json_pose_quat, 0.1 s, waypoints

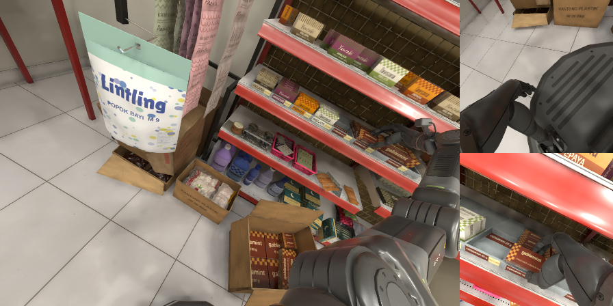R 139 -926 808, 35 -15 -92, 36 -89 29, 40, tips 16 19 124, 24 75 125, 7 75 125, -10 43 56, -22 42 51. L 170 131 305, -35 -13 -93, -91 28 31, 96, tips 15 12 123, 21 -106 124, 4 -106 125, -13 -107 122, -28 -104 102. Base. Head -48 29. Camera 286 -70 1048, 30 -65 -70, -66 -67 34
{"right": {"position": [0.139, -0.926, 0.808], "rotation": [0.115, 0.958, 0.208, 0.159], "gripper": 0.040, "thumb": [0.016, 0.019, 0.124], "index": [0.024, 0.075, 0.125], "middle": [0.007, 0.075, 0.125], "ring": [-0.010, 0.043, 0.056], "little": [-0.022, 0.042, 0.051]}, "left": {"position": [0.170, 0.131, 0.305], "rotation": [0.183, 0.595, -0.780, -0.057], "gripper": 0.096, "thumb": [0.015, 0.012, 0.123], "index": [0.021, -0.106, 0.124], "middle": [0.004, -0.106, 0.125], "ring": [-0.013, -0.107, 0.122], "little": [-0.028, -0.104, 0.102]}, "base": [0.000, 0.000, 0.000], "head": [-0.839, 0.498]}

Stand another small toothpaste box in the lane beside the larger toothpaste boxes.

{"right": {"position": [0.139, -0.926, 0.807], "gripper": 0.049, "thumb": [0.015, 0.014, 0.124], "index": [0.024, 0.079, 0.125], "middle": [0.007, 0.081, 0.125], "ring": [-0.010, 0.042, 0.058], "little": [-0.021, 0.041, 0.051]}, "left": {"position": [0.170, 0.131, 0.304]}, "head": [-0.834, 0.501]}
